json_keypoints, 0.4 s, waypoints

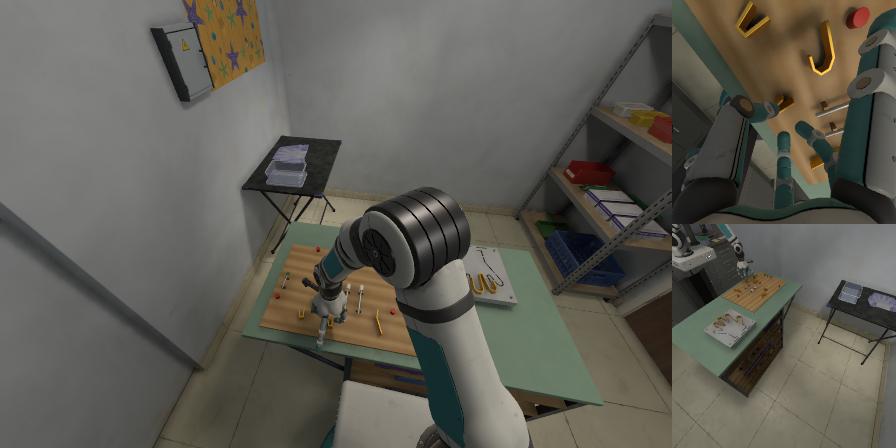R 396 298 902, 0 0 -100, 21 -98 0, 30, tips 0 -23 147, 111 -36 131, 14 18 146, -14 19 146, -113 -36 129. Base. Head 11 44. Camera 22 205 1713, 70 14 -70, 20 -98 0
{"arm": {"points": [395.4, 297.7, 1022.4, 390.3, 322.2, 902.4, 400.9, 273.4, 902.4], "thumb": [0.0, -22.9, 146.5], "index": [111.0, -35.8, 131.0], "middle": [13.6, 18.3, 146.4], "ring": [-13.8, 18.7, 146.5], "little": [-112.9, -36.4, 129.0]}, "base": [0.0, 0.0, 0.000], "head": [0.198, 0.771]}

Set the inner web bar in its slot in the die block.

{"arm": {"points": [394.1, 296.7, 980.3, 389.2, 320.9, 860.3, 399.0, 272.2, 860.3], "thumb": [0.0, -22.0, 146.5], "index": [113.3, -36.6, 128.4], "middle": [13.3, 18.1, 146.5], "ring": [-13.8, 18.9, 146.4], "little": [-113.0, -36.3, 128.9]}}
